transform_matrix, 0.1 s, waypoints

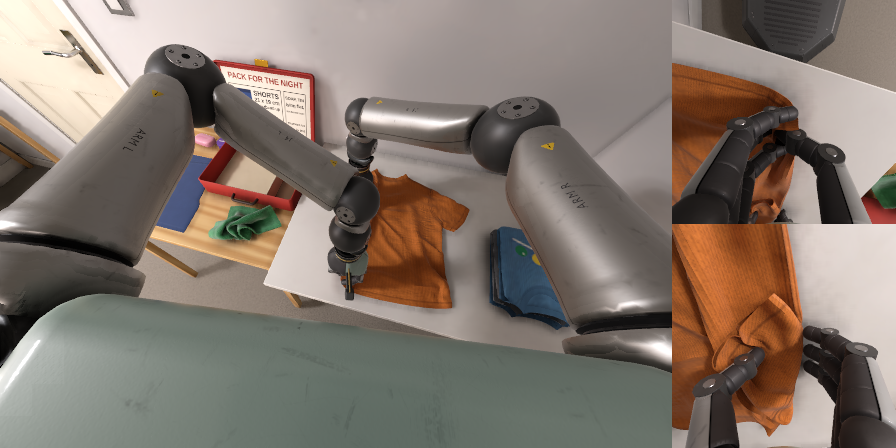R 590 2 20, -1 0 -100, 20 98 0, 45, tips 0 -32 145, 23 30 147, 0 30 147, -23 30 147. L 327 6 44, 0 -1 -100, -6 100 -1, 0, tips 0 -1 141, 23 6 141, 0 -15 149, -23 4 142. Base. Camera 122 8 650, 50 6 -86, 12 -99 0
right matrix: -0.980 0.198 -0.010 0.590 0.198 0.980 0.000 0.002 0.010 -0.002 -1.000 0.020; gripper: 0.045; thumb: 0.000 -0.032 0.145; index: 0.023 0.030 0.147; middle: 0.000 0.030 0.147; ring: -0.023 0.030 0.147
left matrix: -0.998 -0.058 -0.003 0.327 -0.058 0.998 -0.011 0.006 0.004 -0.011 -1.000 0.044; gripper: 0.000; thumb: 0.000 -0.001 0.141; index: 0.023 0.006 0.141; middle: 0.000 -0.015 0.149; ring: -0.023 0.004 0.142
base: 0.000 0.000 0.000

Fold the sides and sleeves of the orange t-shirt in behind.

right matrix: -0.981 0.191 -0.009 0.590 0.191 0.982 0.008 0.002 0.011 0.007 -1.000 0.018; gripper: 0.021; thumb: 0.000 -0.014 0.141; index: 0.023 0.020 0.145; middle: 0.000 0.020 0.145; ring: -0.023 0.020 0.145
left thumb: 0.000 -0.013 0.134; middle: 0.000 0.007 0.140; ring: -0.023 0.005 0.141
base: 0.000 0.000 0.001
